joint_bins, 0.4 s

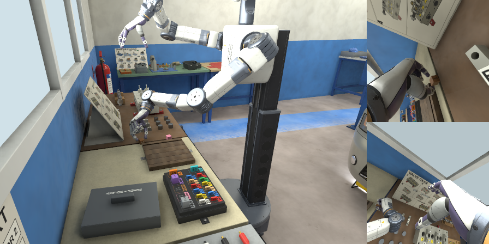R joints 100 24 -69 92 -115 99 -118, 596 -64 1261, 0 0 -100, 100 0 0, 96, tips 15 -12 123, 21 106 124, 4 106 125, -13 107 122, -28 104 102. L joints 46 -5 -62 54 -12 -101 51, 598 88 832, -20 61 -76, -95 -31 0, 17, tips 15 -24 124, 15 -70 125, 6 -43 74, -10 -40 66, -21 -39 59. Torso joints 763. Base. Camera 579 1133 1352, -17 -90 -39, -98 19 0

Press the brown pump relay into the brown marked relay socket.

127 129 128 128 128 127 128 255 128 128 128 128 128 128 128 128 128 128 128 128 128 128 128 136 118 109 99 141 134 136 42 128 126 128 128 130 128 128 128 128 128 128 128 128 128 128 128 128 128 128
